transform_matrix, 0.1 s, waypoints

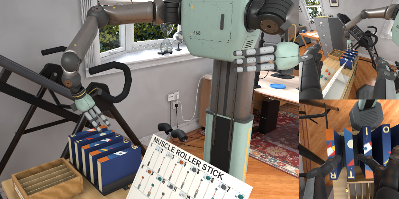R 471 -359 961, -38 5 -93, 14 99 -1, 41, tips 0 -30 145, 23 101 131, 0 28 147, -23 101 131. L 353 268 1318, 25 -95 -16, -97 -25 -5, 126, tips 0 76 145, 23 -74 147, 0 -74 147, -23 -74 147. Base. Camera 1181 652 1485, -69 -65 -33, -68 73 0
right matrix: -0.917 0.138 -0.375 0.471 0.130 0.990 0.046 -0.359 0.378 -0.006 -0.926 0.961; gripper: 0.041; thumb: 0.000 -0.030 0.145; index: 0.023 0.101 0.131; middle: 0.000 0.028 0.147; ring: -0.023 0.101 0.131
left matrix: -0.006 -0.968 0.252 0.353 -0.166 -0.248 -0.954 0.268 0.986 -0.048 -0.159 1.318; gripper: 0.126; thumb: 0.000 0.076 0.145; index: 0.023 -0.074 0.147; middle: 0.000 -0.074 0.147; ring: -0.023 -0.074 0.147
base: 0.000 0.000 0.000

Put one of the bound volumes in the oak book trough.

right matrix: -0.918 0.135 -0.372 0.470 0.125 0.991 0.051 -0.359 0.376 0.001 -0.927 0.930; thumb: 0.000 -0.031 0.145; index: 0.023 0.103 0.129; middle: 0.000 0.029 0.147; ring: -0.023 0.103 0.129
left matrix: -0.007 -0.968 0.252 0.353 -0.167 -0.248 -0.954 0.268 0.986 -0.049 -0.159 1.318
